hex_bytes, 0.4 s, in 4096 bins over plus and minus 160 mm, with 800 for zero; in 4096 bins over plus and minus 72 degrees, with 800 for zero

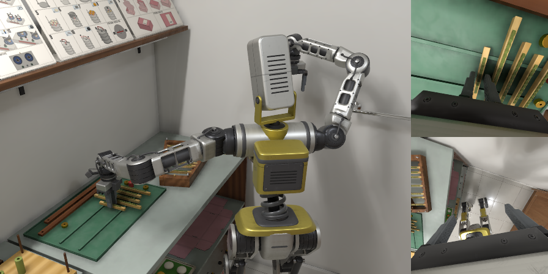R 370 526 1634, 0 100 0, 100 0 7, 110. L -402 922 1334, 0 100 0, 40 0 92, 21. Base. Camera 960, 0 42 91, 100 1 0

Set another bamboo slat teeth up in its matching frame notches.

800800800800800800000800800800800800800FFF800800800
